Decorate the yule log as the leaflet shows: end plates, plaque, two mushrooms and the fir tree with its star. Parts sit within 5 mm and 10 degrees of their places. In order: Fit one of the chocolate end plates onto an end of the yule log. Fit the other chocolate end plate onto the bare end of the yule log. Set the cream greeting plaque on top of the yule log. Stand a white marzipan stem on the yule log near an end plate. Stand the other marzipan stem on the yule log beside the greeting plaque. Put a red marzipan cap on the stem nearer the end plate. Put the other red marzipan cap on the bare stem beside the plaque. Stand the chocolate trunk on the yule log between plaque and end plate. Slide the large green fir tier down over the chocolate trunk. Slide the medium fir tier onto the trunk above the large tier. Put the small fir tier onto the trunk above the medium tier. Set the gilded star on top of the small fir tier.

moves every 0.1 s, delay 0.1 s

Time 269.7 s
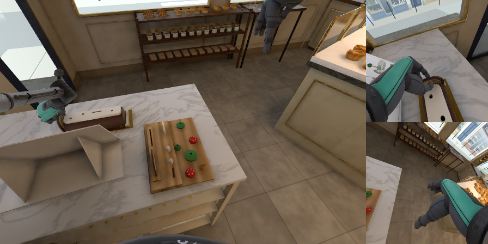C548 R555548371500600500510500599096t515488623i521606624m504606625r487607622l472604602e602529283 L362629379483591537593503535007t515469625i516437625m506457572r490459564l478460558e399548294

L529460497491500497500
L540467495490500497500m500499502
L548476494489501497500r500501501
L552483492489501497500
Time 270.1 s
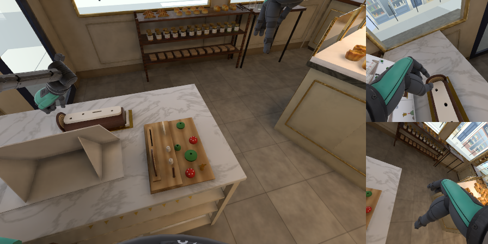C548 R555548371500600500510500599096t515488623i521606624m504606625r487607622l472604602e602529283 L374615377487596526594504535007t515469625i516437625m507457574r490459565l478460559e398540294

L553489490489500497500e512492510
L554492488489500497500e514493511
L553494487489500497500e516494512
L553496485489501497500
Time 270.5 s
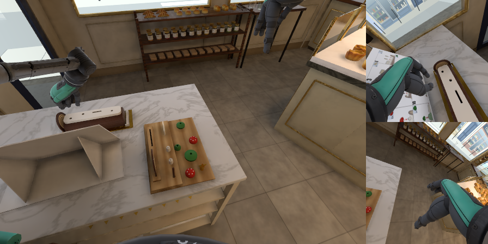C548 R555548371500600500510500599096t515488623i521606624m504606625r487607622l472604602e602529283 L395610373491599512594505533007t515469625i516437625m507457574r490460566l478460560e403537298

L553498483488501497500
L553499481488501497500
L552500480489500497500
L550500479489500497500
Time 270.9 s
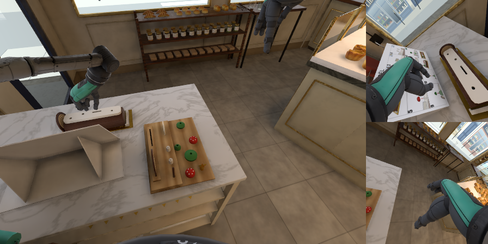C548 R555548371500600500510500599096t515488623i521606624m504606625r487607622l472604602e602529283 L417609365495600497595506531007t515469625i516437625m507456574r490460566l478460560e410538302

L549500477489500497500e519500510
L548501476489501497500e522493511
L547502474489500497500e525485511
L546502473489500497500e527485511
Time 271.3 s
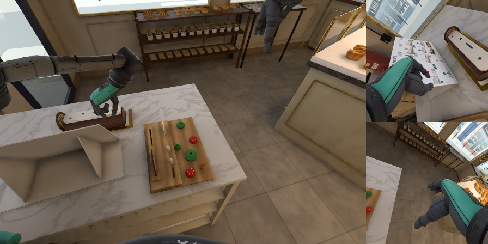C548 R555548371500600500510500599096t515488623i521606624m504606625r487607622l472604602e602528283 L437609356499598482595507529007t515469625i516437625m507456574r490460566l478460560e418536306

L545505472489500497500e528489510
L544508471489500497500e526497508
L543510470489500498500e526504507
L541514469489501498500e527505506
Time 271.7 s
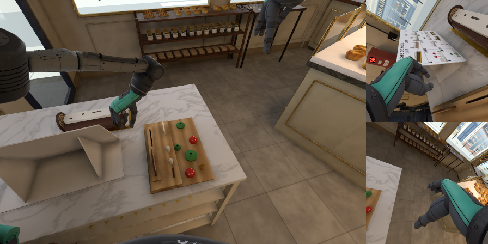C548 R555548371500600500510500599096t515488623i521606624m504606625r487607622l472604602e602529283 L455612344502595468596507528007t515469625i516437625m507456574r490460566l478460560e429534310

L537522471489501497500e527512505
L532528474490500497500
L522530481491500498500
L512527490493500499500
